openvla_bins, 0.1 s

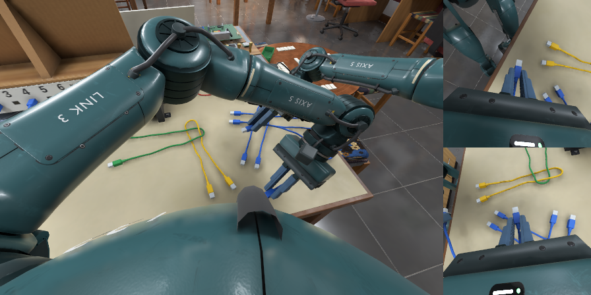R 93 -65 546, -64 65 41, -38 -73 56, 13. L 118 97 434, -49 73 47, -51 -68 53, 13. Base. Head 8 52. Camera 466, 0 -61 -79

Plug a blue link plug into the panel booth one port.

129 128 126 128 122 118 0 121 120 126 128 139 142 0 128 128 128 128 128
